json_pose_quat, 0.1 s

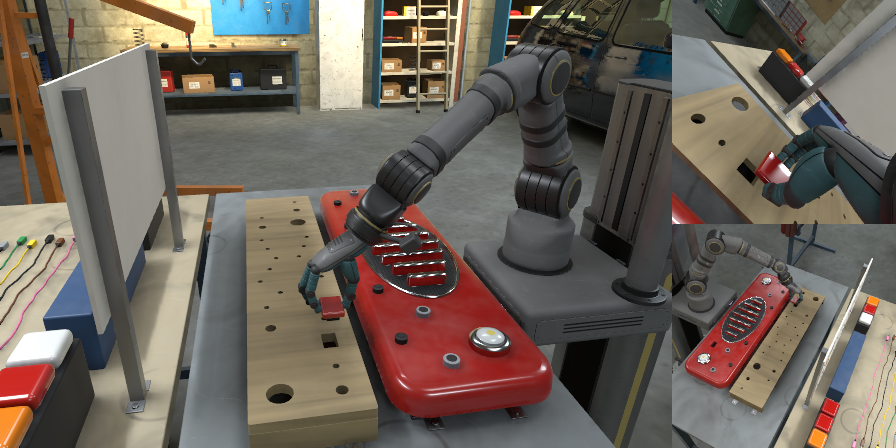R 528 222 962, 0 0 -100, 100 1 0, 29, tips 13 18 105, 17 60 105, 3 60 105. Base. Camera 623 846 1374, -15 -90 -41, -99 16 0
{"arm": {"position": [0.528, 0.222, 0.962], "rotation": [0.002, 0.705, 0.709, 0.000], "gripper": 0.029, "thumb": [0.013, 0.018, 0.105], "index": [0.017, 0.060, 0.105], "middle": [0.003, 0.060, 0.105]}, "base": [0.000, 0.000, 0.000]}

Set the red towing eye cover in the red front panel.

{"arm": {"position": [0.505, 0.159, 0.975], "rotation": [0.001, 0.705, 0.709, -0.001], "gripper": 0.015, "thumb": [0.013, 0.032, 0.102], "index": [0.017, 0.052, 0.103], "middle": [0.003, 0.056, 0.103]}}
